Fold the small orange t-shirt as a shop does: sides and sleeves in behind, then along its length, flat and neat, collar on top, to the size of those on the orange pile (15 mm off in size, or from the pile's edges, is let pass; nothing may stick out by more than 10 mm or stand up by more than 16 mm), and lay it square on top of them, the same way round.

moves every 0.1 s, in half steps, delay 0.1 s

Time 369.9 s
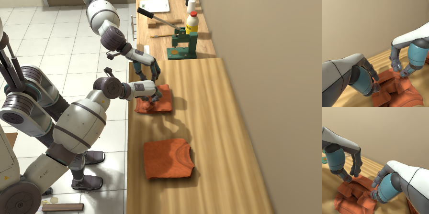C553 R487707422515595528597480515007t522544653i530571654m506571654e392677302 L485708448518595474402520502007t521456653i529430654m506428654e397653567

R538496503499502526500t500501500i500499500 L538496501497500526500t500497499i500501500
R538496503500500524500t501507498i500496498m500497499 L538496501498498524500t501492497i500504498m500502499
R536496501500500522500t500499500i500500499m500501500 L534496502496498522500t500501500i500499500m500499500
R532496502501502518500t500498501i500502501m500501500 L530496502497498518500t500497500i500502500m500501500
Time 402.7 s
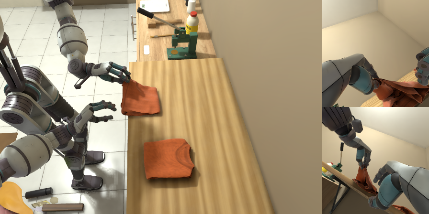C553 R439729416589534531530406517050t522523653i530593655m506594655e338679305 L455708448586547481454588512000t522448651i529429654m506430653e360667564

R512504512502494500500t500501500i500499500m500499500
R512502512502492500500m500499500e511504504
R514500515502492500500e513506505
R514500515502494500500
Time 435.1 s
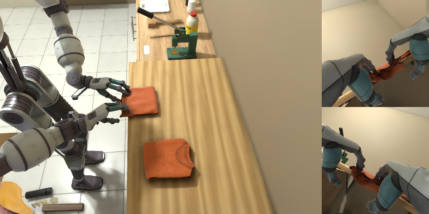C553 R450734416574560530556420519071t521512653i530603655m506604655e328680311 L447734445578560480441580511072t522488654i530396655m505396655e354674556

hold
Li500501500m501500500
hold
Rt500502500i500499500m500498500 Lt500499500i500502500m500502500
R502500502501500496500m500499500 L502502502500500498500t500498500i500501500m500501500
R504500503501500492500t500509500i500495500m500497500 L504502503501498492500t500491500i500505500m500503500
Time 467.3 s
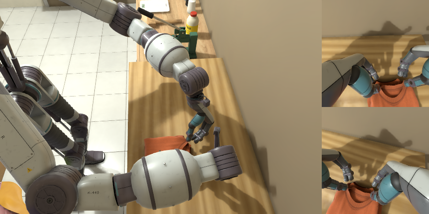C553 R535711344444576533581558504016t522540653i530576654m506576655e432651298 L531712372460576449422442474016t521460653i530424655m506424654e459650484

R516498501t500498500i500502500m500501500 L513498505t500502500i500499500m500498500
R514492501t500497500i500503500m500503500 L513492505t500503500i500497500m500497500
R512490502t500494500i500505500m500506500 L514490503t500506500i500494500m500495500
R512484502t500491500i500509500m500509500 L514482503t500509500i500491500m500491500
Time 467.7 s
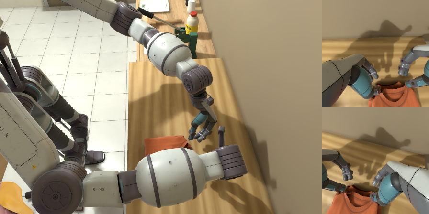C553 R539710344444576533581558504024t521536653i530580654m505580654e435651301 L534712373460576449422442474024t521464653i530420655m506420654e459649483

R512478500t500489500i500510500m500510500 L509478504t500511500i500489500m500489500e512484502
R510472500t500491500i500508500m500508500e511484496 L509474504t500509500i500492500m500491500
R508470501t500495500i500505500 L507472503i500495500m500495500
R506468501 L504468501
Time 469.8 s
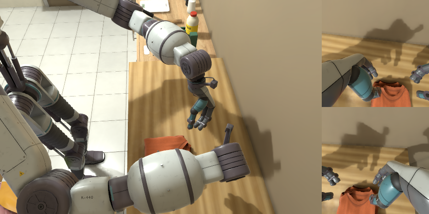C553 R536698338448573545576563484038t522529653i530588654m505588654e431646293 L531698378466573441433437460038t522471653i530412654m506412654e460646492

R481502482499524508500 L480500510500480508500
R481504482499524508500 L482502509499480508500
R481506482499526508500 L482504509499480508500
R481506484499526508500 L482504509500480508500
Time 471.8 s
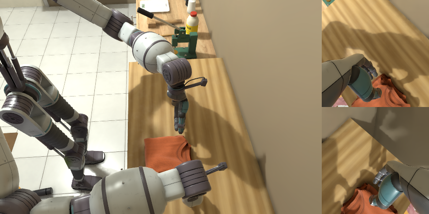C553 R522710329489567574514574435040t521528653i530588654m505588654e409651283 L518708381500567425497425433040t522472653i530412654m506412654e447663493

R496514501499512504500 L498514498501490504500
R498512502499512504500 L498510498500492502500
L500506498500494502500
hold
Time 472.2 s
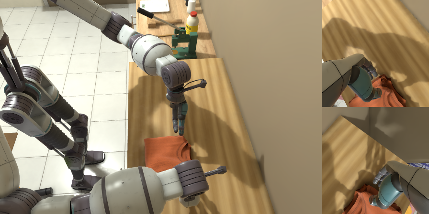C553 R521713330495567574505574433040t521528653i530588654m505588654e409653284 L517711381504567426504426433040t522472653i530412654m506412654e446665491

L500500500500500500500
L500500500
Le503496505
R500500502 L500500498
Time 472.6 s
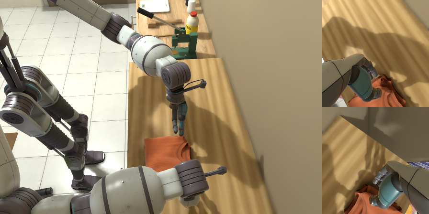C553 R521713330495567574504574433040t521528653i530588654m505588654e409653284 L517711381504567426505426433040t522472653i530412654m506412654e446665491

R499500504 L500502498
R499502506 L499504496
R499502508 L501502494
R500502508 L501502492
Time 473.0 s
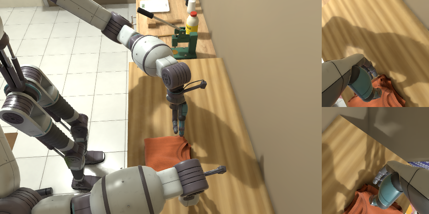C553 R521713330495567574504574433040t521528653i530588654m505588654e409653284 L518712380505567426505426433040t522472653i530412654m506412654e446665491

R500500510 L500502492
R500500510 L500502492
R498500510 L501502492500500498500
R498500510 L501502492
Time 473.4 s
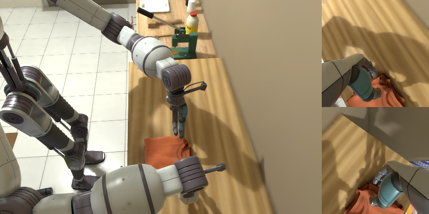C553 R521713333495567574504574433040t521528653i530588654m505588654e409654284 L518712378504567426505426433040t522472653i530412654m506412654e447665489

R500500512 L500502490
R500502512 L500502490
R500500510 L502502488
R499500508 L502500488
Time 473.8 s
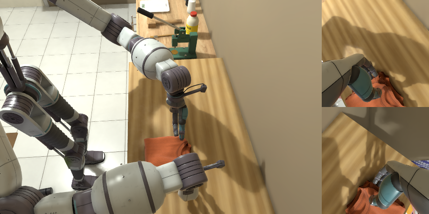C553 R521713335495567574504574433040t521528653i530588654m505588654e409654285 L518712376505567426504426433040t522472653i530412654m506412654e447665487

R499498508 L500498488
R500502498 L500502502i500502500
Ri500499500m501498500
L499502504
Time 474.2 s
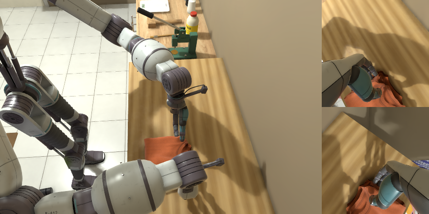C553 R521713336495567574504574433041t521528653i530589655m505590655e409655285 L518712375505567426504426433041t522472653i530409654m506412654e447664486

hold
Lm500500501
hold
hold
R500500502m499500500 L500498500
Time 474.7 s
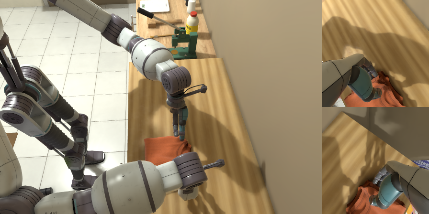C553 R521713335495567574504574433040t521528653i530588655m506588655e409655285 L518713376505567426504426433040t522472653i530412654m506412655e447665486

R500498502 L500496498
R499496504 L500494498
R499496504 L501496496
R499496504 L501496496
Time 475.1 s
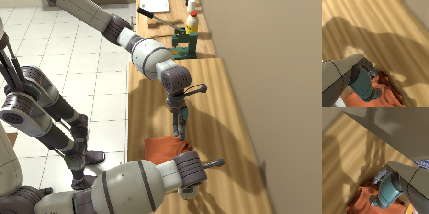C553 R521713336495567574504574433040t521528653i530588655m505588655e409655285 L518712375505567426504426433040t522472653i530412654m506412655e447665486

R499498504 L499496494
R501498504 L499496494
R501498504 L501498494
R499496506 L501500494
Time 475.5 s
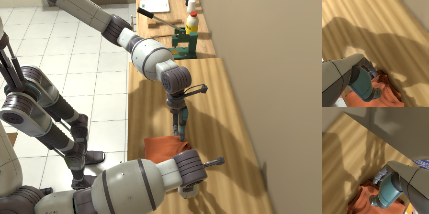C553 R521712337495567574504574433040t521528653i530588655m505588655e410655285 L518711374505567426504426433040t522472653i530412654m506412655e447664485

L501500492
R499498504 L500500492
hold
L500500498
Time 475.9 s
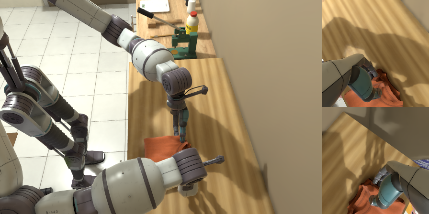C553 R521711338495567574504574433040t521528653i530588655m505588655e410655285 L518711373505567426504426433040t522472653i530412654m506412655e448664484

hold
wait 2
R501500496 L499500504
R502498490 L498498510
R501496484500498498500 L499498516
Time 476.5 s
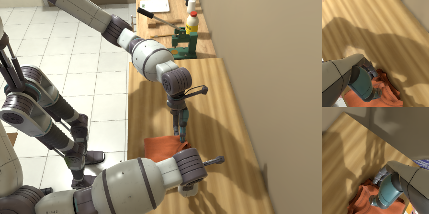C553 R521711337495567574504574433040t521528653i530588655m505588655e410655285 L518711373505567426504426433040t522472653i530412654m506412655e448664484

R501496482 L501496518
R501496482500500500500 L500496520
R504494480 L500494520
R504490480 L500492520
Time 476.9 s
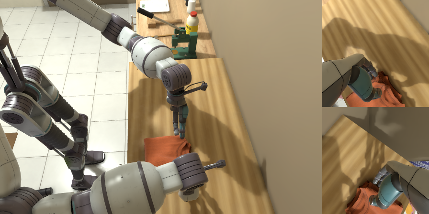C553 R521710333495567574505574433040t521528653i530588655m505588655e409653284 L518710377505567426504426433040t522472653i530412654m506412655e447664487

R504490480 L501488518
R503488482 L501488516500498500500
R503488486 L501488514
R504488489 L500488512e506492513
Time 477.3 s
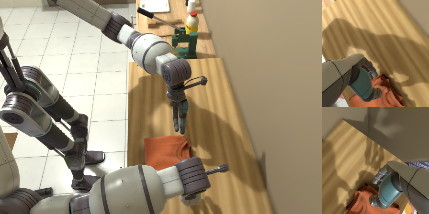C553 R522708329495567574505574433040t521528653i530588655m505588655e409652283 L518707381506567426505426433040t522472653i530412654m506412655e447664491

R504488491 L500488508
R503490494 L503490507
R503492496 L501494504
L502496502
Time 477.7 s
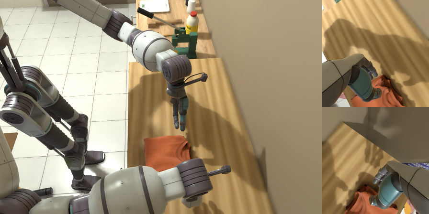C553 R522706328495567574505574433040t521528653i530588655m505588655e410650282 L519705383506567426505426433040t522472653i530412654m506412655e447663493

hold
hold
hold
R500496502499494496500
R501492506498490491500
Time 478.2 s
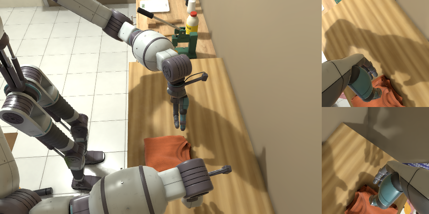C553 R523705327495567574505574433040t521528653i530588655m505588655e410650282 L519705383506567426505426433040t522472653i530412654m506412655e447663493

R500492508498488491500
R500492510498486489500
R502490511496482487500
R504488513496482487500
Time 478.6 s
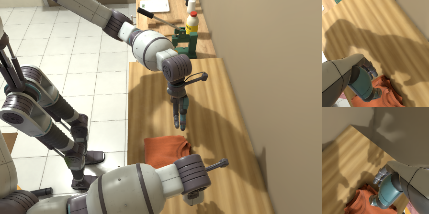C553 R523704329493569572516572433040t521528653i530588655m505588655e409650281 L519705383506567426505426433040t522472653i530412654m506412655e447663493

R503488515497482485500
R503490519495480483500
R502490521495478483500
R502490523495476483500
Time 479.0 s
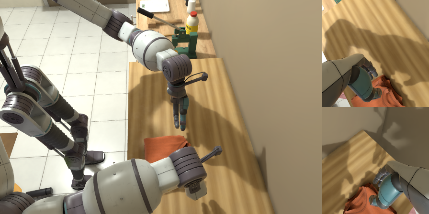C553 R523701332490572568534567434040t521528653i530588655m505588655e407649280 L519705383506567426505426433040t522472653i530412654m506412655e447663493

R504490523495474481500
R505490525496474479500
R505492527496474479500
R503494529495474481500
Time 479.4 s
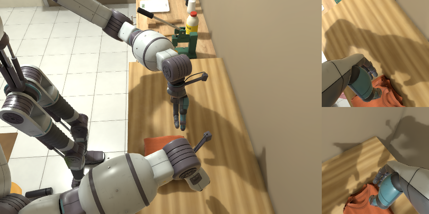C553 R524699337488577563555558440040t521528653i530588655m505588655e406648279 L519705383506567426505426433040t522472653i530412654m506412655e447663493

R505496529494474479500
R505496529494472479500
R504498531494472479500
R504498531496472477500
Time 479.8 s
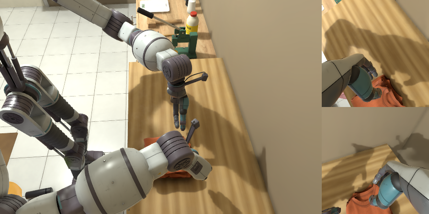C553 R525698343488582557575545451040t521528653i530588655m505588655e405649278 L519705383506567426505426433040t522472653i530412654m506412655e447663493

R504500531496472477500
R505500529494472479500
R504502531494472479500
R505506529496472479500
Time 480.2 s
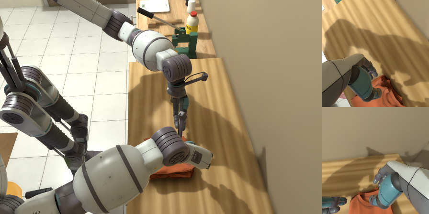C553 R526698350491586550590529467040t521528653i530588655m505588655e403649279 L519705383506567426505426433040t522472653i530412654m506412655e447663493

R503506527496472479500
R503506525496472479500
R504508523496474479500e496498497
R504510523496476479500
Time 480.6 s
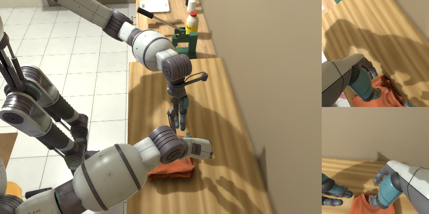C553 R528700356494589544598513487040t521528653i530588655m505588655e402650279 L519705383506567426505426433040t522472653i530412654m506412655e447663493

R503508519495476481500
R501510516495476483500
R501510514495476483500
R502512513497478483500
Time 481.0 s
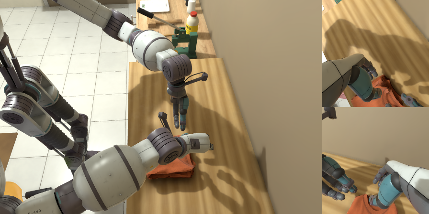C553 R528701359499592540600500503040t521528653i530588655m505588655e402650279 L519705383506567426505426433040t522472653i530412654m506412655e447663493

R502512511497480483500
R500512508497482485500
R501508506498484487500
R501508506498484489500
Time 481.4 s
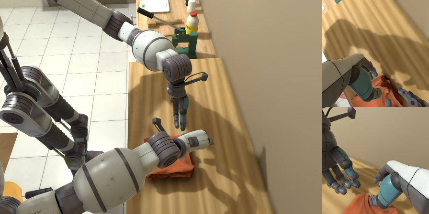C553 R529704362504593537597487520040t521528653i530588655m505588655e402650278 L519705383506567426505426433040t522472653i530412654m506412655e447663493

R501510504498486489500
R500508502500490492500
R500504502499494496500
R500502502
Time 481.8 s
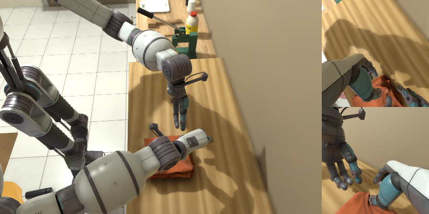C553 R530706363508593536593480531040t521528653i530588655m505588655e402649278 L519705383506567426505426433040t522472653i530412654m506412655e447663493

hold
hold
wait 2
R500500498
R500500498502500500500
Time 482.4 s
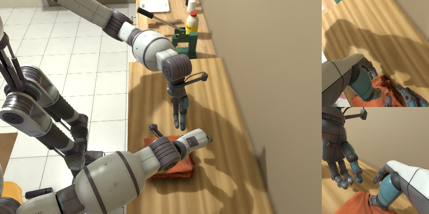C553 R529706363509593535592479532040t521528653i530588655m505588655e402649278 L519705383506567426505426433040t522472653i530412654m506412655e447663493

R502504498
R502508498
R500510500
R500510500
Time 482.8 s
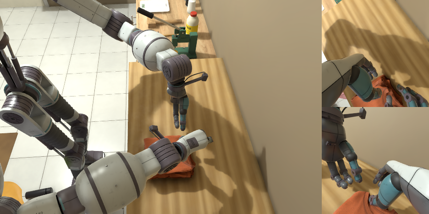C553 R530707363509593536592479532040t521528653i530588655m505588655e402649278 L519705383506567426505426433040t522472653i530412654m506412655e447663493

R500510500
R500510500
R502510500
R502510502
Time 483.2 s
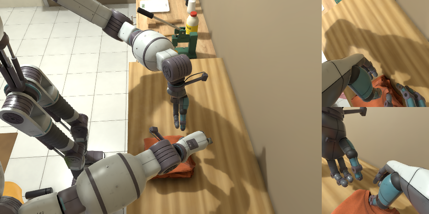C553 R530709363509593536592479532040t521528653i530588655m505588655e402650278 L519705383506567426505426433040t522472653i530412654m506412655e447663493

R503510505
R503506507
R505502507
R507500507
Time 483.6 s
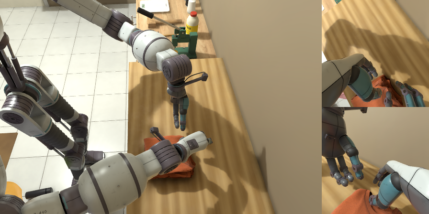C553 R530711364509593536592479532040t521528653i530588655m505588655e403651280 L519705383506567426505426433040t522472653i530412654m506412655e447663493

R509500508
R509500508
R509500508
R509500506
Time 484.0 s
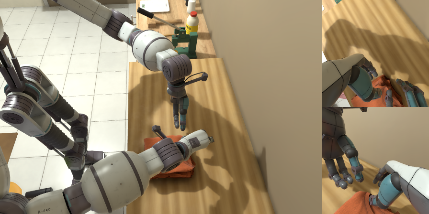C553 R532711366508593536592479532040t521528653i530588655m505588655e404652281 L519705383506567426505426433040t522472653i530412654m506412655e447663493

R511498506
R509498506
R507498503
R506498503
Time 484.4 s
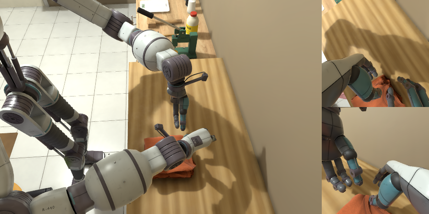C553 R534711367508593536592479532040t521528653i530588655m505588655e406653283 L519705383506567426505426433040t522472653i530412654m506412655e447663493

hold
hold
hold
R500496498500502502500t500497500i500503500m500503500
R501492496t500494500i500507500m500507500
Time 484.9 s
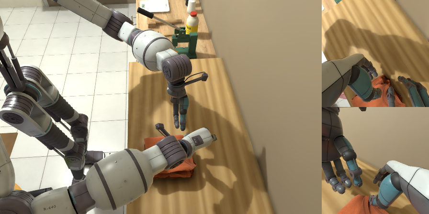C553 R535711367508593536592479532040t521527653i530588655m505588655e407654283 L519705383506567426505426433040t522472653i530412654m506412655e447663493

R501488494499504504500t500491500i500509500m500509500
R501486494499504504500i500507500
R502480490499504506500
R501478486497506506500
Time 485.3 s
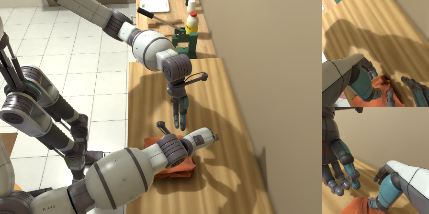C553 R535708366507593536594482530058t521519653i530598655m505598655e407653283 L519705383506567426505426433040t522472653i530412654m506412655e447663493

R499476484497506506500
R496476479499506508500
R497472475499508508500
R495472471498508510500
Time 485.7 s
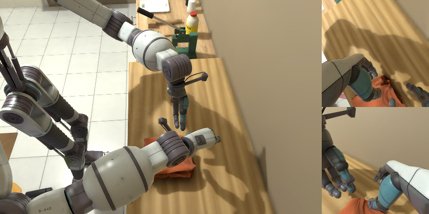C553 R534703361504594534596487525059t521518653i530598655m505598655e407650280 L519705383506567426505426433040t522472653i530412654m506412655e447663493

R494474466498508510500
R493472460498508510500
R490472457498508510500
R488472453497506507500
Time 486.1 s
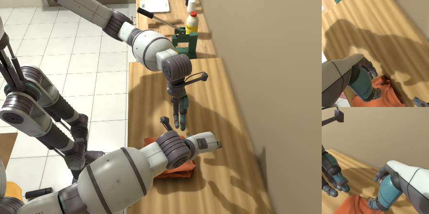C553 R533697354499594533598494519059t521518653i530598655m505598655e406645277 L519705383506567426505426433040t522472653i530412654m506412655e447663493

R487474451497506507500
R488476447498508510500
R488476447498508510500
R485478448499506508500
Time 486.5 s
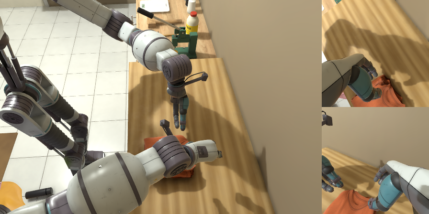C553 R530691343495595531599501513059t521518653i530598655m505598655e403637271 L519705383506567426505426433040t522472653i530412654m506412655e447663493

R485480448499506508500
R487482451499506508500
R488484455499506506500
R489488461499504506500
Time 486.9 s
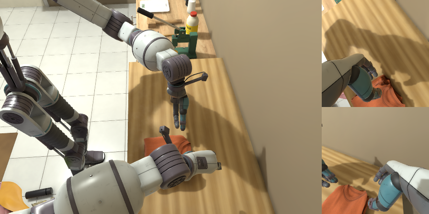C553 R526687332491595531599506509059t521518653i530598655m505598655e400630266 L519705383506567426505426433040t522472653i530412654m506412655e447663493

R491490470499502504500
R494492477498502502500
R496496487
hold
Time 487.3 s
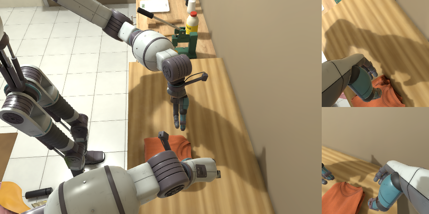C553 R524685325490595530599508507059t521518653i530598655m505598655e397625264 L519705383506567426505426433040t522472653i530412654m506412655e447663493

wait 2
L500496502502504498500t500504500i500496500m500496500
L500492502503508496500t500507500i500493500m500493500
L500488502503512493500t500509500i500491500m500491500
L500488502506514491500
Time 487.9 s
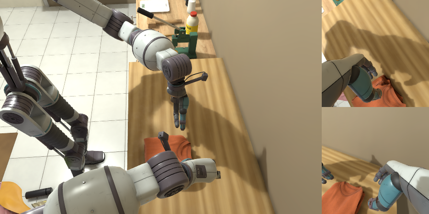C553 R524685325490595530599508507059t521518653i530598655m505598655e397625263 L519704383504568426502426432047t522476653i530408654m506408655e448662493

L502486502506516491500
L502486502506516491500
L500486502508518489500
L502482502508520489500
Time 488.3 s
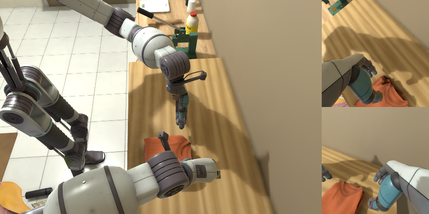C553 R524685325490595530599508507059t521518653i530598655m505598655e397625263 L519701384501570429489430430059t522482653i530402654m506402655e450660495

L502482502508520487500
L499484504508520487500
L501482504508522487500
L502482502509524485500e515474515
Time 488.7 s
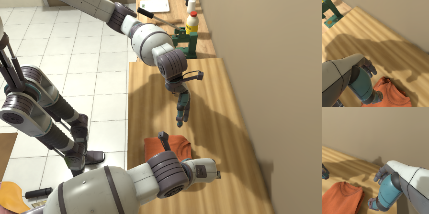C553 R524685325490595530599508507059t521518653i530598655m505598655e397625263 L519698385497575434472436429059t522482653i530402654m506402655e453656497

L502482502509524485500
L502480502509524485500
L500482502509524485500
L502484502511526486500
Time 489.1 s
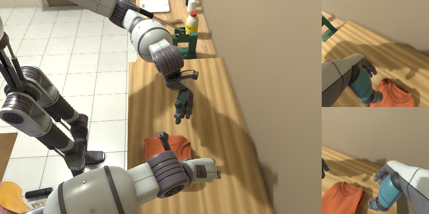C553 R524685325490595530599508507059t521518653i530598655m505598655e397625263 L519694386495579439455444431059t522482653i530402654m506402655e456651500

L502484502511526486500
L502484502509524485500
L500484502509524485500
L500484502509524485500e513474517
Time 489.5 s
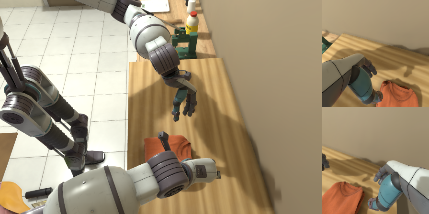C553 R524685325490595530599508507059t521518653i530598655m505598655e397625263 L519691387493585448434456438059t522482653i530402654m506402655e458646502

L502484500509524485500
L502488502509524485500
L502488502509522485500
L500490502508522487500
